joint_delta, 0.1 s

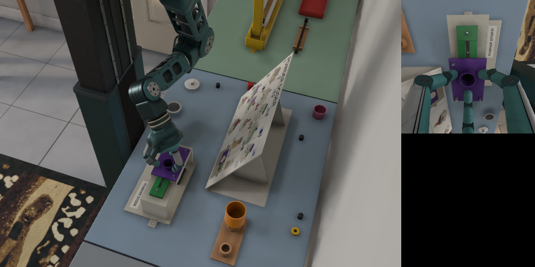R joints 100 -31 131 38 -86 113, 124 -155 137, 2 0 -100, -86 50 -1, 47, tips 0 -32 153, 28 16 153, -27 16 153. Torso joints 786. Base. Camera 452 -787 1159, -21 58 -78, 94 34 0

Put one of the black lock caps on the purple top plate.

R492507515510469502501t500500500i500500500m500500500 B500500500
